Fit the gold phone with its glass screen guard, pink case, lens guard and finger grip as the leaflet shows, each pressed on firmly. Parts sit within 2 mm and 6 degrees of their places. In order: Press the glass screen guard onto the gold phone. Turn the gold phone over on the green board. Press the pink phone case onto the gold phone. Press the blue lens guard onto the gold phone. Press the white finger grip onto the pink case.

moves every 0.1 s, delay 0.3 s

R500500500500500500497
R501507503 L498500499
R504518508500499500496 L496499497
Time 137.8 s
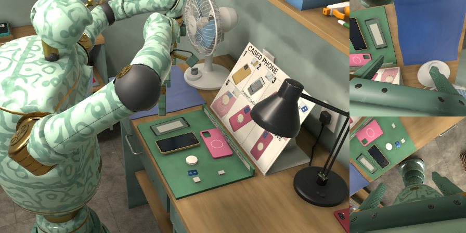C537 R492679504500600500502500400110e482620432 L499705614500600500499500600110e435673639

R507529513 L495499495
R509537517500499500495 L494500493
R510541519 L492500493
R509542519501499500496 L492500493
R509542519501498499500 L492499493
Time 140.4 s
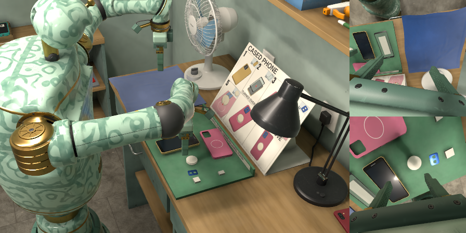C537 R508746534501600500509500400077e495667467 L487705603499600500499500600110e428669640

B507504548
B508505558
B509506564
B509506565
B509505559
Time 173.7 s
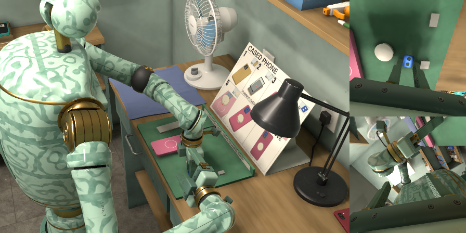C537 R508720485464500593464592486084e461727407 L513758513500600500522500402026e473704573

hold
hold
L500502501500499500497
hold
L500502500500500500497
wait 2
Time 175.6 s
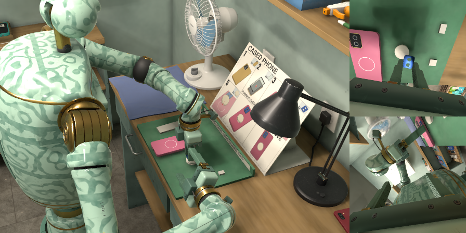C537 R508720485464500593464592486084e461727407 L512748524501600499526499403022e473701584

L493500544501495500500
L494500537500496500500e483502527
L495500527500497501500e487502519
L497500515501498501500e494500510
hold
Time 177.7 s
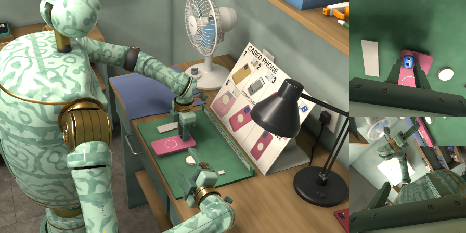C537 R508720485464500593464592486084e461727407 L508754554499600500536500407029e461705609

L500497500
L501496500
L502496501
L503497501
hold
hold
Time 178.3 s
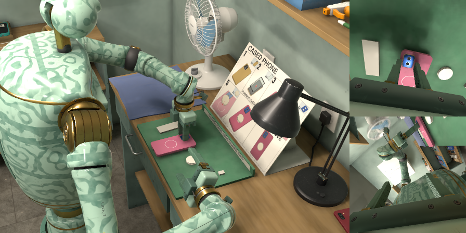C537 R508720485464500593464592486084e461727407 L508753554499600500536500407029e461704609

L499500500500500500484
hold
hold
hold
L500500500
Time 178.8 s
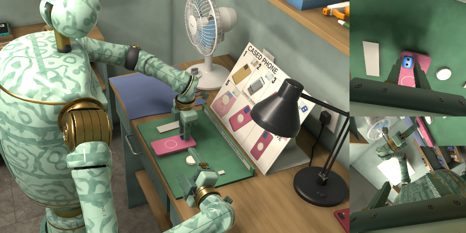C537 R508720485464500593464592486084e461727407 L509753554499600500536500407028e461704609

L500502500
L500505500
L499506500
L499505500
L499507500
L499509500500500500500
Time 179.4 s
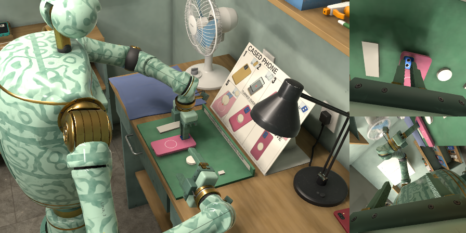C537 R508720485464500593464592486084e461727407 L509754554499600500536500407013e461704609

L499510500
L499511500
hold
hold
hold
L499506500
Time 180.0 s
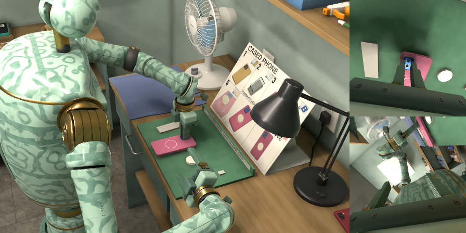C537 R508720485464500593464592486084e461727407 L509754554500600500536500407013e461705609

L499499499
L500491496
L502484491500501500508
L506484478500508500500
L510490464500515500522
L512496458500518500500e517502463
L512499459500518499505e514505461
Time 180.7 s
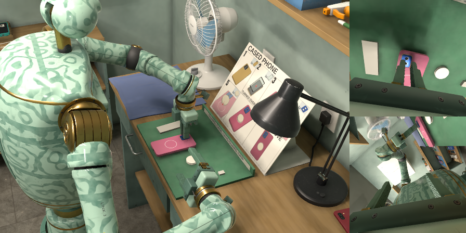C537 R508720485464500593464592486084e461727407 L509751553500600500536500407022e463702608

L509502466500515499500
L506503475499511499500
L503502487
L501501496500501500500
L500500500
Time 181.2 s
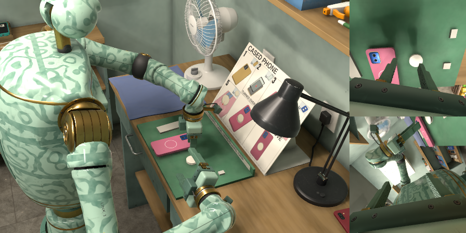C537 R508720485464500593464592486084e461727407 L515749532500600500506500400049e471702590

hold
L500500500
L499504499
L497508498
L496509497
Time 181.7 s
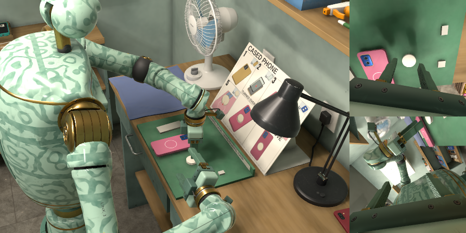C537 R508720485464500593464592486084e461727407 L516749529500600500502500400049e472702586

L497509497
L498512498
L499514500
L499510501
L499506500
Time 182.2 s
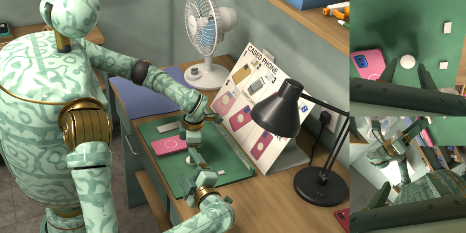C537 R508720485464500593464592486084e461727407 L515754528500600500502500400049e471705585

hold
hold
hold
L500500500500501500460
L500500500500501500460
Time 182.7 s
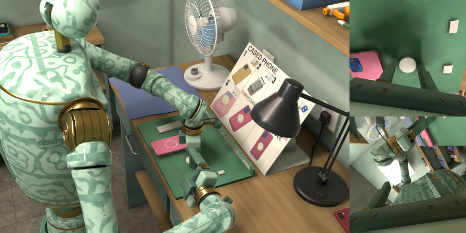C537 R508720485464500593464592486084e461727407 L514758527500600500502500400049e470708584

L500499500500500500462
hold
L499495500
L498486501
L492479508
L480477518
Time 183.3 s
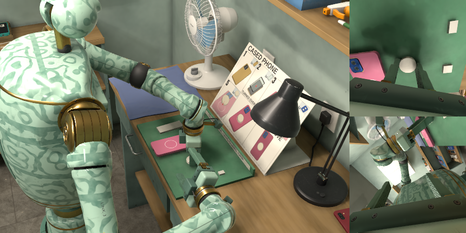C537 R508720485464500593464592486084e461727407 L515758528500600500501500400037e470707584

L470483528
L465493534500499501500
L469503530e479505534
L477510522
L487510512
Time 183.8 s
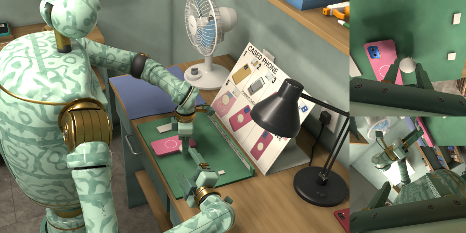C537 R508720485464500593464592486084e461727407 L507749535501600500501500400037e468703596

L495505504
hold
L499500500
hold
L500501500
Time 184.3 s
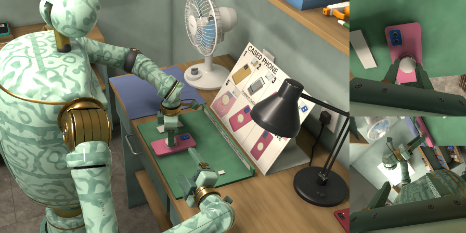C537 R508720485464500593464592486084e461727407 L497752545500600500502500400037e461706607

L500503501
L500505501
L500504501
L500504500
L499504499
L499505499
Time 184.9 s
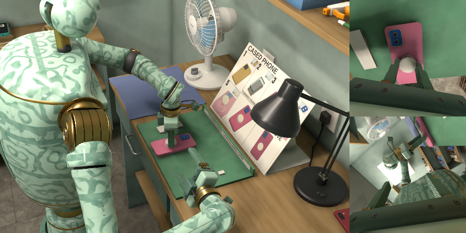C537 R508720485464500593464592486084e461727407 L497753545500600500502500400037e460707607

L499508499
L499509500
L499510500
L499511500
hold
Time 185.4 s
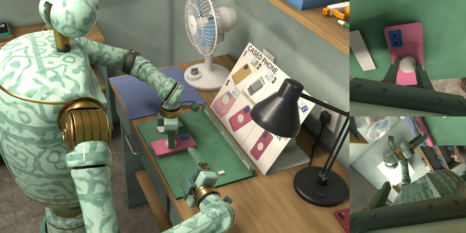C537 R508720485464500593464592486084e461727407 L497754545500600500502500400037e460707607

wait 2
L499508500
L499504500
L499502499
L499499499
L499498499
hold
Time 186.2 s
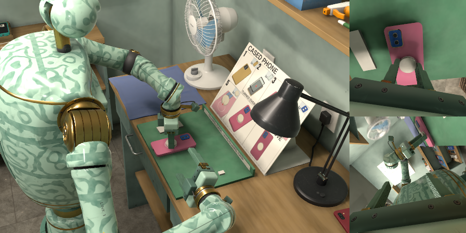C537 R508720485464500593464592486084e461727407 L497754545500600500502500400037e460707607

L500498500
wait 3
L499500500
L499501500500500500513
hold
L500500500
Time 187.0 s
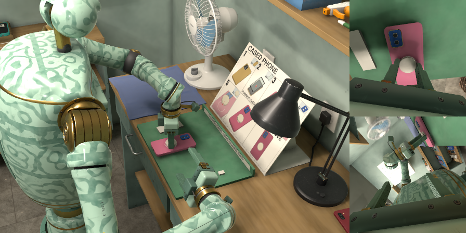C537 R508720485464500593464592486084e461727407 L497754545500600500502500400037e460707607

hold
L500499500
L499490500
L498479499500500500523
L493466497
L487458495500500500535e512470506
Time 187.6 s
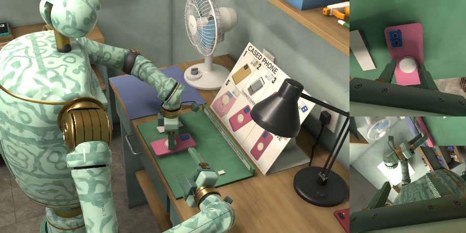C537 R508720485464500593464592486084e461727407 L497753545500600500502500400050e460707607

L484462494
L485472494
L491485496
hold
hold
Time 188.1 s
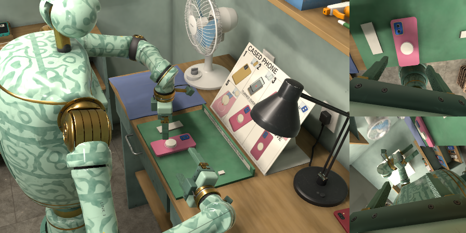C537 R508720485464500593464592486084e461727407 L491735543500600500502500400090e465694610

hold
hold
hold
hold
hold
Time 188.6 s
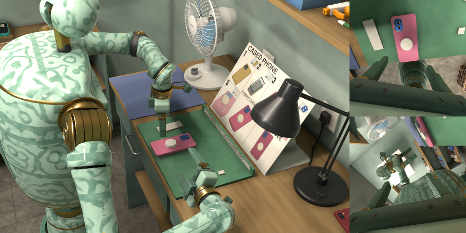C537 R508720485464500593464592486084e461727407 L490733542500600500502500400090e467690610

hold
hold
hold
hold
hold
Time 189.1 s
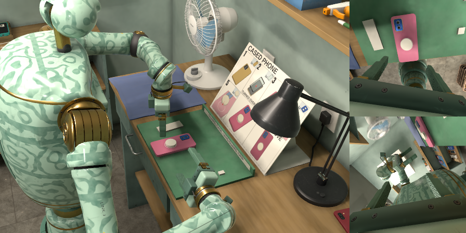C537 R508720485464500593464592486084e461727407 L490733542500600500502500400090e467690610

done
